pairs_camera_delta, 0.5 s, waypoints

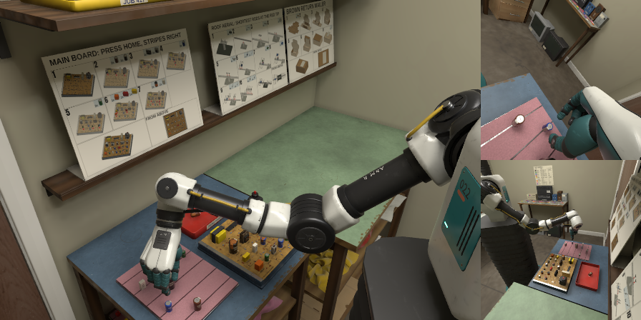R -162 287 823, 0 86 51, -24 50 -83, 15, tips 15 26 124, 15 68 126, 6 44 74, -10 40 66, -22 39 60. Base. Camera 735, 1 -86 -52

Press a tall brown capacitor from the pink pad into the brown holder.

position x=+13 y=+3 z=+1 rotation rx=+0.2 ry=-0.8 rz=-0.5 grip=+1 thumb thumb_x=-1 thumb_y=+0 thumb_z=+0 index index_x=-1 index_y=+0 index_z=+0 middle middle_x=+0 middle_y=+0 middle_z=+0 ring ring_x=+0 ring_y=+0 ring_z=+0 little little_x=+0 little_y=+0 little_z=+0 | base forward=+0 left=+0 turn_left=+0.0
